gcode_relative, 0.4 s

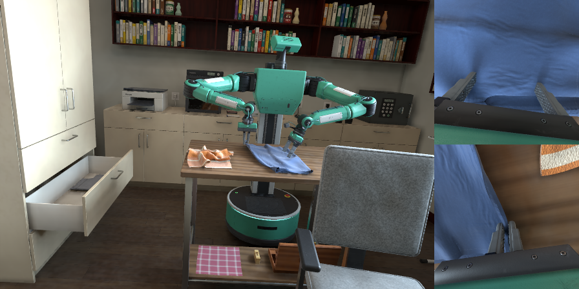R 400 -218 483, 1 0 -100, 1 -100 0, 9. L 469 22 457, 1 -38 -92, -100 -2 0, 109. Base. Camera 2075 -377 909, -97 -1 -26, -3 100 6

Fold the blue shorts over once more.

T1 G91 G1 X-0.2 Y15.0 Z32.7 A0.0 B0.0 C0.0 S7.2
